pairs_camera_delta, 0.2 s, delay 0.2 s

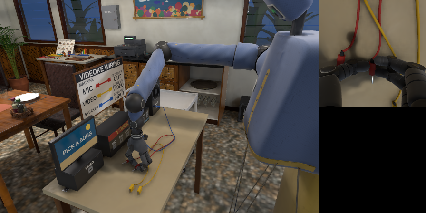R -112 315 1115, 0 93 38, 82 22 -53, 9, tips 0 -18 157, 15 12 158, -15 16 159. Base. Camera 747, -3 -91 -42

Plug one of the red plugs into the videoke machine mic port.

position x=-1 y=-3 z=+0 rotation rx=-0.1 ry=-0.1 rz=+0.1 grip=-9 thumb thumb_x=+0 thumb_y=+14 thumb_z=-8 index index_x=+0 index_y=-10 index_z=-4 middle middle_x=+0 middle_y=-12 middle_z=-6 | base forward=+0 left=+0 turn_left=+0.0
